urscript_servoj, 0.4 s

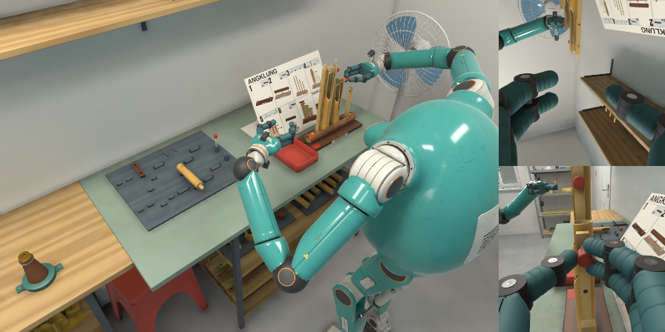R joints 65 78 -75 73 10 79 159, 489 -271 245, 6 100 -2, 100 -6 0, 5, tips 0 -12 145, 12 10 147, -12 10 147. L joints 6 47 19 125 122 -57 -138, 376 209 293, 38 -93 -1, 93 38 0, 44, tips 0 31 145, 12 -30 147, -12 -30 147. Torso joints 482. Base. Camera -304 874 961, 59 -46 -66, -63 -78 -2
servoj([1.1345, 1.3610, -1.3034, 1.2723, 0.1700, 1.3739, 2.7741]) # right
rq_move(246) # right
set_thumb([0.000, -0.012, 0.145]) # right
set_index([0.012, 0.010, 0.147]) # right
set_middle([-0.012, 0.010, 0.147]) # right
servoj([0.1125, 0.8271, 0.3265, 2.1819, 2.1257, -0.9978, -2.4151]) # left
rq_move(167) # left
set_thumb([0.000, 0.031, 0.145]) # left
set_index([0.012, -0.030, 0.147]) # left
set_middle([-0.012, -0.030, 0.147]) # left
set_torso([0.482])
set_base([0.000, 0.000, 0.0000])

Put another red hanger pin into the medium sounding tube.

servoj([1.1203, 1.3459, -1.2961, 1.2650, 0.1890, 1.3799, 2.7601]) # right
rq_move(255) # right
set_thumb([0.000, -0.007, 0.144]) # right
set_index([0.012, 0.007, 0.146]) # right
set_middle([-0.012, 0.007, 0.146]) # right
rq_move(166) # left
